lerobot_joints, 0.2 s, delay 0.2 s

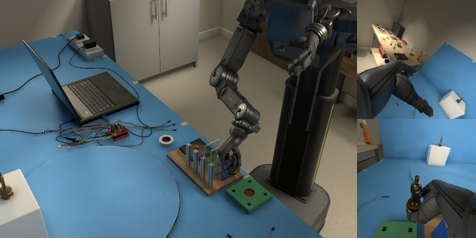R joints 33 8 -55 88 -7 -68 102, 576 41 133, 31 48 -82, 85 -52 2, 19, tips 13 15 104, 13 55 105, 6 38 53, -9 35 47, -18 35 43. L joints -38 128 66 135 55 -72 172, 503 131 572, 71 -61 -36, -61 -78 12, 81, tips 13 10 103, 18 -89 104, 3 -89 105, -11 -90 102, -24 -88 86. Torso joints 782. Base. Camera 1505 604 1142, -61 -53 -59, -65 76 0
{"right_j1.pos": 33.0, "right_j2.pos": 8.4, "right_j3.pos": -55.1, "right_j4.pos": 87.5, "right_j5.pos": -7.3, "right_j6.pos": -67.9, "right_j7.pos": 102.3, "right_grip.pos": 23, "right_thumb_x.pos": 12.6, "right_thumb_y.pos": 15.3, "right_thumb_z.pos": 104.3, "right_index_x.pos": 12.7, "right_index_y.pos": 55.4, "right_index_z.pos": 105.0, "right_middle_x.pos": 5.6, "right_middle_y.pos": 37.5, "right_middle_z.pos": 52.8, "right_ring_x.pos": -8.8, "right_ring_y.pos": 35.2, "right_ring_z.pos": 47.4, "right_little_x.pos": -18.3, "right_little_y.pos": 34.9, "right_little_z.pos": 42.8, "left_j1.pos": -37.6, "left_j2.pos": 127.9, "left_j3.pos": 66.3, "left_j4.pos": 134.7, "left_j5.pos": 55.3, "left_j6.pos": -71.8, "left_j7.pos": 172.4, "left_grip.pos": 100, "left_thumb_x.pos": 12.6, "left_thumb_y.pos": 10.3, "left_thumb_z.pos": 103.3, "left_index_x.pos": 17.8, "left_index_y.pos": -89.0, "left_index_z.pos": 104.3, "left_middle_x.pos": 3.3, "left_middle_y.pos": -89.5, "left_middle_z.pos": 105.3, "left_ring_x.pos": -10.6, "left_ring_y.pos": -90.1, "left_ring_z.pos": 102.1, "left_little_x.pos": -23.6, "left_little_y.pos": -87.9, "left_little_z.pos": 85.7, "t1.pos": 782.5, "forward.pos": 0.0, "left.pos": 0.0, "turn_left.pos": 0.0}

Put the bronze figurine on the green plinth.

{"right_j1.pos": 27.7, "right_j2.pos": 2.9, "right_j3.pos": -60.2, "right_j4.pos": 79.3, "right_j5.pos": -15.3, "right_j6.pos": -59.9, "right_j7.pos": 107.0, "right_grip.pos": 4, "right_thumb_x.pos": 14.5, "right_thumb_y.pos": 32.9, "right_thumb_z.pos": 100.5, "right_index_x.pos": 15.5, "right_index_y.pos": 38.2, "right_index_z.pos": 99.0, "right_middle_x.pos": 5.6, "right_middle_y.pos": 37.6, "right_middle_z.pos": 52.7, "right_ring_x.pos": -8.9, "right_ring_y.pos": 35.4, "right_ring_z.pos": 47.3, "right_little_x.pos": -17.7, "right_little_y.pos": 34.2, "right_little_z.pos": 43.1, "left_j1.pos": -37.6, "left_j2.pos": 128.0, "left_j3.pos": 66.3, "left_j4.pos": 134.7, "left_j5.pos": 55.3, "left_j6.pos": -71.8, "left_j7.pos": 172.4, "left_grip.pos": 100, "left_thumb_x.pos": 12.6, "left_thumb_y.pos": 10.3, "left_thumb_z.pos": 103.3, "left_index_x.pos": 17.8, "left_index_y.pos": -89.0, "left_index_z.pos": 104.3, "left_middle_x.pos": 3.3, "left_middle_y.pos": -89.5, "left_middle_z.pos": 105.3, "left_ring_x.pos": -10.6, "left_ring_y.pos": -90.1, "left_ring_z.pos": 102.1, "left_little_x.pos": -23.6, "left_little_y.pos": -87.9, "left_little_z.pos": 85.7, "t1.pos": 782.6, "forward.pos": -0.2, "left.pos": 0.0, "turn_left.pos": 0.0}
